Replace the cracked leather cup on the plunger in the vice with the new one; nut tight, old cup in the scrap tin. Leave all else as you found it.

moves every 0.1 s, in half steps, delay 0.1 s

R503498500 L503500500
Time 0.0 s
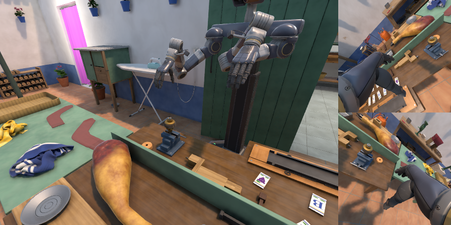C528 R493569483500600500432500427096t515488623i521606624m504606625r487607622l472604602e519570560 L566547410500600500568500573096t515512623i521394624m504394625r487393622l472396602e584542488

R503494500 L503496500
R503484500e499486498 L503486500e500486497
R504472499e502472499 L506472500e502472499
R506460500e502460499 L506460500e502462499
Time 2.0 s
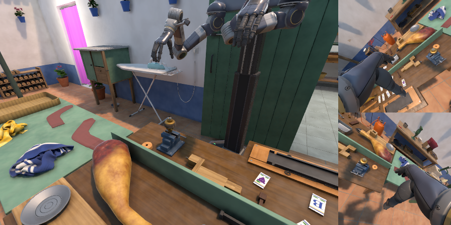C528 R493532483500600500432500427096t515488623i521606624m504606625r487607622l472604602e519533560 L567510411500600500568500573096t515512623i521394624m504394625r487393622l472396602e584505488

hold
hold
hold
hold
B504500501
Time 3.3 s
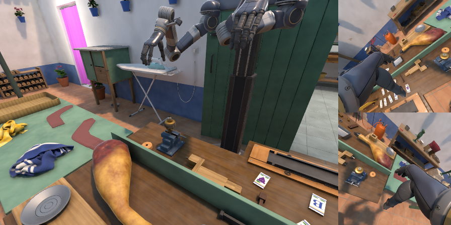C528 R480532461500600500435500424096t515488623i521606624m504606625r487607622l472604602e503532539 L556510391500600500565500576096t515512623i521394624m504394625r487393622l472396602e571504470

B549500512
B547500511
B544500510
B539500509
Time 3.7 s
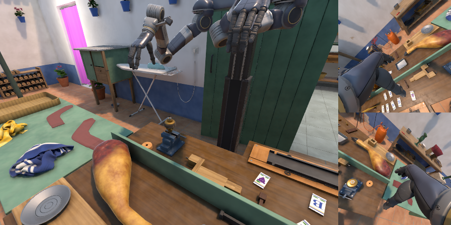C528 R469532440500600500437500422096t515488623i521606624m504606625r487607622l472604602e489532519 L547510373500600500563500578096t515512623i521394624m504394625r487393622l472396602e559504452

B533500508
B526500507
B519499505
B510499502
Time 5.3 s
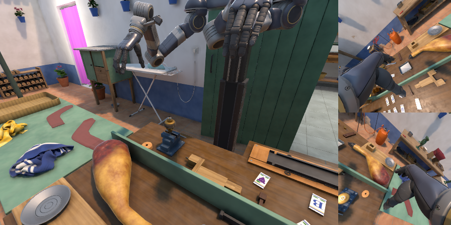C528 R460532422500600500440500420096t515488623i521606624m504606625r487607622l472604602e477532502 L540510358500600500560500580096t515512623i521394624m504394625r487393622l472396602e549504437

Ri495500500m502443464r502439474l505451500
Rm502459455r502447453l507439474
Ri498500500m502483468r504473453l505459452
Rr502494474l503486463
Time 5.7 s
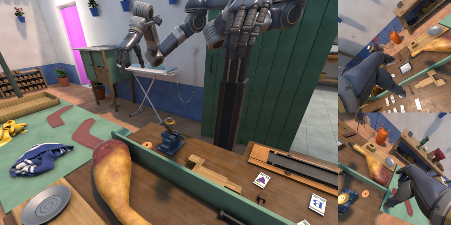C528 R460532422500600500440500420073t515488623i516604624m505548591r489545595l476552600e477532502 L540510358500600500560500580096t515512623i521394624m504394625r487393622l472396602e549504437

Rm500498493r500499492l500500483
Rr500500495l500501494
hold
Rr500500498 Li501500500r500507501l500501500
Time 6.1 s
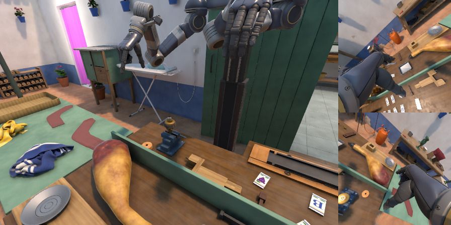C528 R460532422500600500440500420072t515488623i515606624m506543575r490540569l478538561e477532502 L540510358500600500560500580096t515512623i521394624m504394625r487393622l472396602e549504437

Rr500500499 Li502500500m501500500r500533498l502518507
Lm502500500r501561474l505549500
Li502500500r502553453l507561474
Lr499527452l504541454
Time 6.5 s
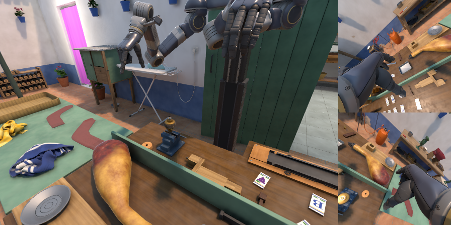C528 R460532422500600500440500420072t515488623i515606624m506543575r490540566l478539559e477532502 L540510358500600500560500580096t515512623i523395624m505394625r490433616l474420609e549504437

Lr501506475l501513463
Lr501501494l500500482
Lr501500498
Re506506489 Lr501500498l500499497
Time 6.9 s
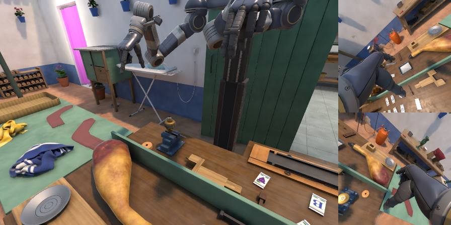C528 R460532422500600500440500420072t515488623i515606624m506543575r490540566l478539559e477532502 L540510358500600500560500580096t515512623i524395624m506394625r490460570l478461563e549504437

Re520522472 Ll501500498
Re531530460 Lr500500497
Re536530456
Re539526456
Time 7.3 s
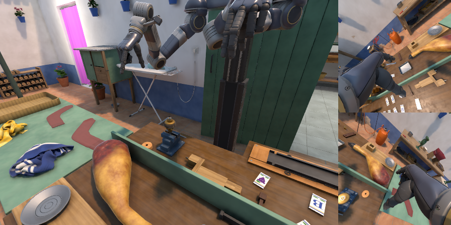C528 R460532422501600500440500420072t515488623i515606624m506543575r490540566l478539559e481536497 L540510358500600500560500580096t515512623i524395624m506394625r490460568l479461560e549504437

Re537522457
Re537518457
R503498500e537514457
Re536512459
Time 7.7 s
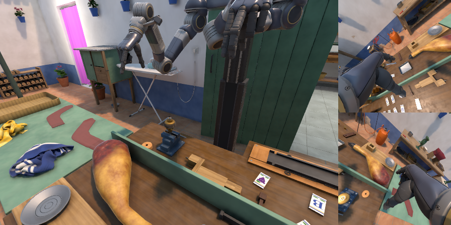C528 R460532422501600500440500420072t515488623i515606624m506543575r490540566l478539559e490542488 L540510358500600500560500580096t515512623i524395624m506394625r490460566l479461559e549504437

hold
hold
hold
hold
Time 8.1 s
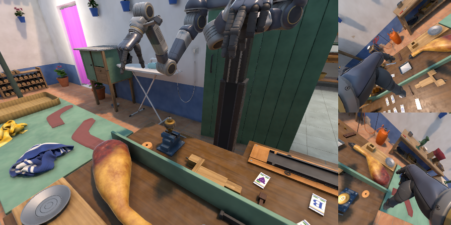C528 R460532422500600500440500420072t515488623i515606624m506543575r490540566l478539559e495543483 L540510358500600500560500580096t515512623i524395624m506394625r490460566l479461559e549504437

R508506501500506500500t500508502i500492502 L506514510500502500500
R516516500500514500500t500512502i500489502 L511532519500504500500
R524528500500524500500t500511501i500487501 L516556534500508500500
R531538499500534500500t500509498i500489494 L521578545500512500500
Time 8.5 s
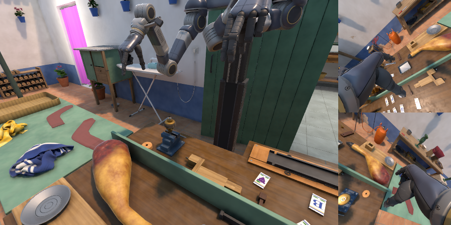C528 R461534422501600500436501423060t515495625i515598626m506543575r490540566l478539559e496545483 L541514360500600500561500579096t515512623i524395624m506394625r490460566l479461559e550507439

R536544498500538500500t500509493i500490489 L520588551500514500500e522566553
R534544500501538502500t500511487i501489483 L522592553501514502500e527564556
R534544500501536502500t501511485i501490488 L522592553501514502500e534566555
R534544500500536500500t501511489i501490494 L522592553500514500500e543568556
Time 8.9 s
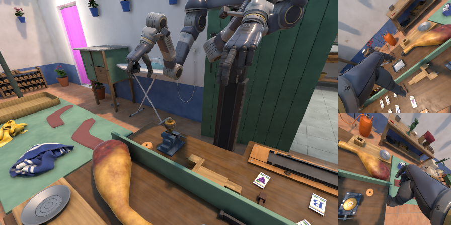C528 R468543422501600500417501444038t516509618i516581614m506543575r490540566l478539559e505551485 L545533370500600500569500572096t515512623i524395624m506394625r490460566l479461559e554522451

R534544500500538500500t501509495i500497499 L522592553500514500500e551566559
R534546500500538500500t500505497i501497498m500500498r500501499l501500499 L522592553500514500500e559562560
R533544498500538500500t500502499i500496500m500501500r500501500l501500500 L522592553500512500500e568560557
R534544500500538500500t500502499 L522592553500512500500e575554557
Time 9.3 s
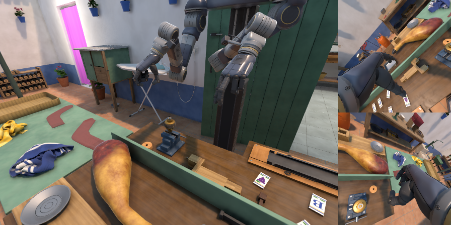C528 R475554422500600500405500470022t517521607i517573607m506543574r490540566l479539559e512555486 L549553382500600500576500564096t515512623i524395624m506394625r490460566l479461559e566537464

R534544500501538502500m500500501r500500501l500500501 L520590551500514500500e578544557
R533544498500538500500t500503500i500499500 L521584548500512500500
R533546498500538500500t500505499i501493498m500500498r500500499l500500499 L517564538501508502500
R533546501500538500500t500501500i500500499m501500500r500500499l500501500 L511540525503506500500
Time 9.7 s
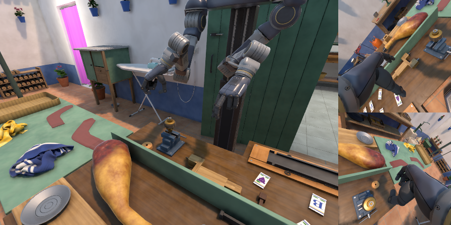C528 R482564421500600500400500499018t517523606i517569608m506544575r490540566l479539560e517557486 L553573393500600499582501557096t515512623i524395624m506394625r490460566l479461559e583547478

R531544499500536500500i500502500l500500501 L505520512502504499500
R531544499500538500500m500500501r500500501l500500501e534502484
R533544498500538500500e554502477
R534544500500538500500e560500477
